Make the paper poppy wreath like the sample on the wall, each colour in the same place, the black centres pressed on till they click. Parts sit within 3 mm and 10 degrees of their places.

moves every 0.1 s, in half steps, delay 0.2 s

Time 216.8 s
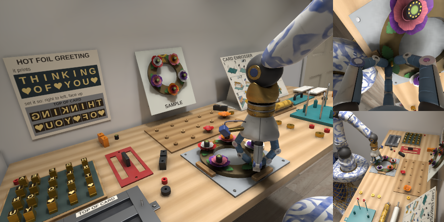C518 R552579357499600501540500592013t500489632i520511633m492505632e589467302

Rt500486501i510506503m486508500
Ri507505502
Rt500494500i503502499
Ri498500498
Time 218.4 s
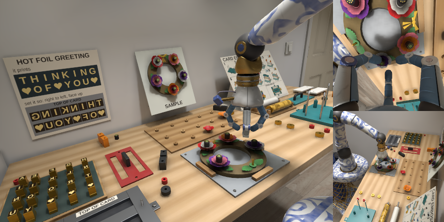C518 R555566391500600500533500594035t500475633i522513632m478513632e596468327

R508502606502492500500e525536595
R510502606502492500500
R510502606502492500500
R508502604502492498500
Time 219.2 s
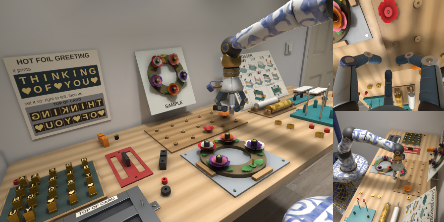C518 R558567433500600499523501597035t500475633i522513632m478513632e600488366

R505500583502494498500
R505502562
R501502541502496500500
R500500520
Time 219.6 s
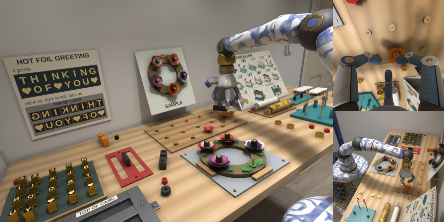C518 R560567451500600499519501598035t500475633i522513632m478513632e595501378

R500498508
hold
hold
Rm500500501
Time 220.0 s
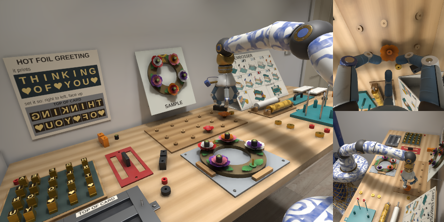C518 R560567453500600500518500598035t500475633i522513632m478513632e594504379

Rt500493506i506503506m494503506
Rt500478513i521512514m479512514
Rt500457515i533519515m467519515
Rt500454508i538522508m462522508
Rt500469501
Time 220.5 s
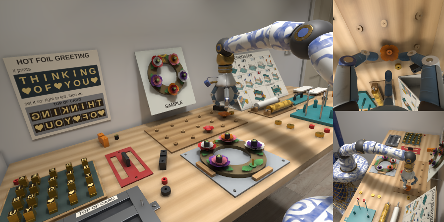C518 R560567453500600500518500598079t500452646i541524646m459523646e594504379

Rt500484498i518510498m483510498
R500500500t500494498m492505498
Ri504502499
Rt500499498i502501498m498501498
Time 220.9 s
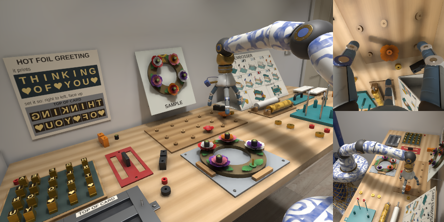C518 R560567453500600500518500598142t500419647i570541647m430540647e594504379

Rt500507502i495497502m506496502
Rt500509503i494496502
Rt500509503i494496502m506496502
Rt500509503i494496502m506497502
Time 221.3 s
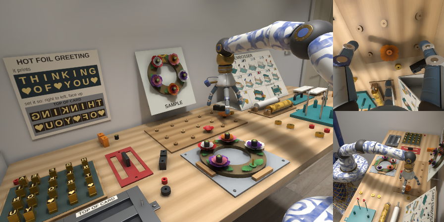C518 R560567453500600500518500598138t500424648i568539648m433538648e594504379

Ri494496502m507497502
Rt500505501i494497502m507497502
Ri493497502m506496502
Rt500502500i493497501m506496501
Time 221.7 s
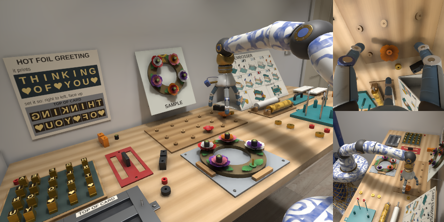C518 R560567453500600500518500598121t500433651i561535650m441535650e594504379

Rt500503500i494497501m505497501
Rt500504500i496497500
Ri496497500m503498500
Rt500504500
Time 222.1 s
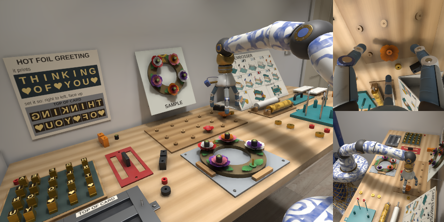C518 R560567453500600500518500598109t500437651i554531651m446531651e594504379

R500502500t500495496i511506496m488507495
R498514500t500499496i507504496m492505496
R496526501500502500500t500505497i501501496m499501496
R496528501t500512499i495497498m505497498e507512508
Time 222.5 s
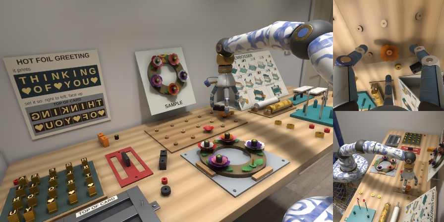C518 R560568453500600500518500598117t500436648i558533649m441534649e594504380

R496526501t500512499i492496499m507496499e507510508
R500522502i491495500m509495500
R500518500t500502500i490494500m510494500
R500512500i490494500m510494500
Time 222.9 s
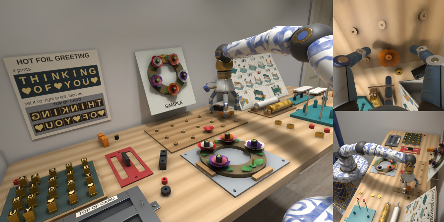C518 R559574454500600500519500598096t500450646i550529647m448530647e595506381

R500506500t500502500i490494500m510494500
Rt500505500i495497500m510494500
Rt500507500i496497500m504498500
Ri496498500m504498500
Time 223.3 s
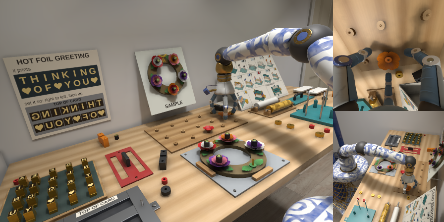C518 R559576454500600500519500598077t500452647i539523647m461523647e595506381

Rt500505500
Rt500503499i495498499m505497499
Ri497498499
Rt500505500i496497500m504497500
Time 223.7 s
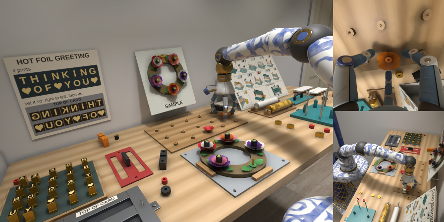C518 R559576454500600500519500598066t500458647i535521647m465521647e595506381

Rt500510500i496498500m504498500
Rt500506501i496498501m504498501
Rt500504500i496498500m504498500
Ri499499500m501499500
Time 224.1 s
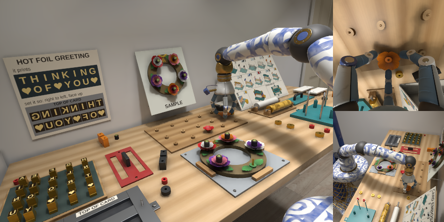C518 R559576454500600500519500598054t500466646i531518646m469518647e595506381

R500496500t500502499i498499499m502499499
R500478500
R500462492500502500500t500502499i497498499m503498499
R499460457500508500500t500502500
R497466420500514500500
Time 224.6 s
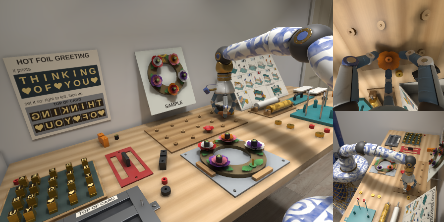C518 R559573454500600500519500598052t500466646i530517646m470517646e595505380

R495476397500518500500
R497488389500520500500
R498494387498520500500e518432418
R496494385498522500500
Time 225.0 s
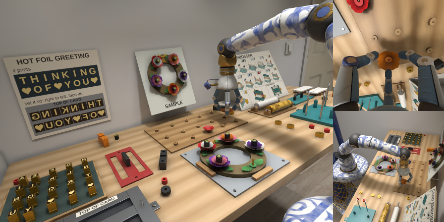C518 R558567436500600501529499596052t500467647i530517646m471517646e600487365

R496494387498522502500
R496494387498520502500
R496494387498520500500
R496494387498520500500
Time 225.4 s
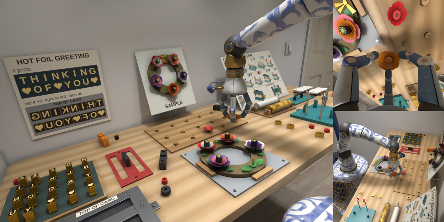C518 R558566409500600501545499589052t500467647i530517646m471517646e600474345

R496492387498522500500
R496492387498522502500
R496494387496520501500
R495494389496520499500
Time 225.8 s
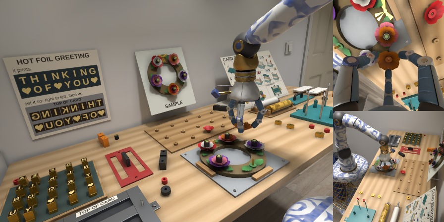C518 R557565388500600502557499582051t500467647i530517646m471517646e594467320

R495494397498518500500
R495494409498516500500e472514392
R496494432498514502500
R497496456498510502500
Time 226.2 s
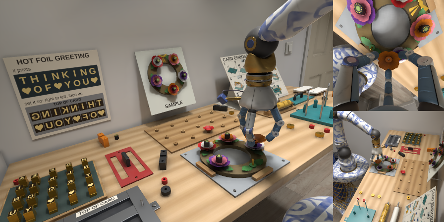C518 R556564365500600501568499573051t500467647i530517646m471517646e588468295

R498498479
R499500494498500500500
R500500500
hold
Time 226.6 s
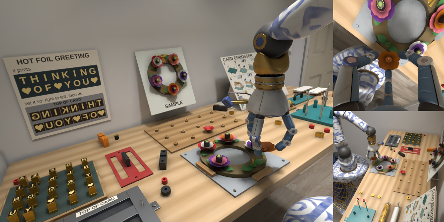C518 R556563356500600501572500569051t500467647i530517646m471517646e587470287

hold
hold
hold
R485510503
R472518506500498500500
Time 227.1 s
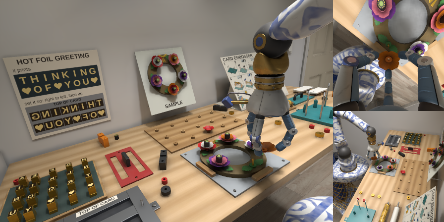C518 R556564357500600500572500569051t500467647i529517646m471517646e587470288

R469522510i497500500m503499500
R474520509
R487514503
R500510500
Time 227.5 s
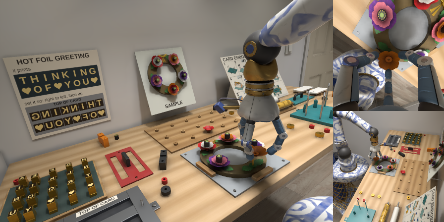C518 R550568358500600500571500570051t500467647i529517646m471517647e587468296

R505510497
R504510499
R502512500
R500516500
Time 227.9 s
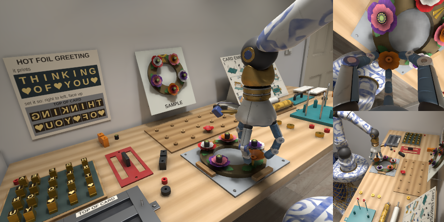C518 R550570358500600500571500570051t500467647i529518647m471517647e588468297

R500518500
R500518500
hold
Rt500502499i499498499m503500499
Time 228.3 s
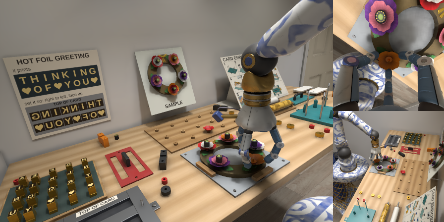C518 R550574358500600500572500570051t500467647i529518647m471517647e588467301

hold
R500500500
Rt500501500i498499500m501499500
Ri499500500m500499500
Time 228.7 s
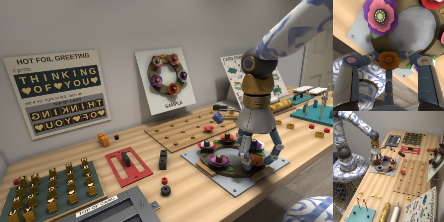C518 R550574358500600500572500570051t500467646i530517646m472518646e588467301

Rt500499500i500501500m499500500
Rt500498500i501501500m499501500
Rt500497500i502501500m498501500
Rt500497500i503501500m498501500
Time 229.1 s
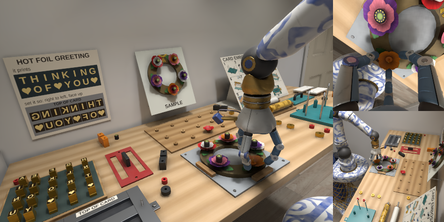C518 R550574358500600500571500570053t500466646i530518646m470518647e588467301

Rt500496500i503502500m496502500
Ri502501500m497501500
hold
hold
